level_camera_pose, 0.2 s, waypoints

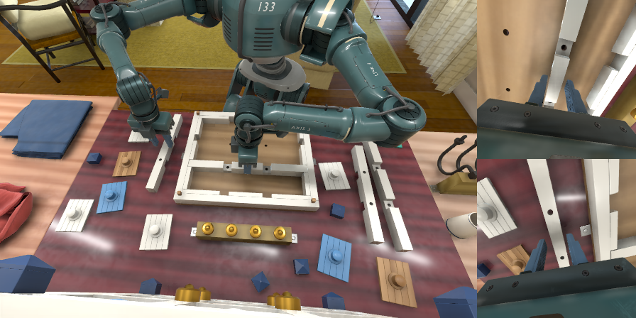R -255 545 414, 0 100 1, 99 0 -13, 38. L 17 545 330, 0 100 0, -6 0 -100, 33. Base. Camera 599, -2 84 54, 100 2 0
R436636353500600501599500487038 L504636333500600500494500400033 B500500500

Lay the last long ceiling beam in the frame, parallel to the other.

L511633332500600500502500400038
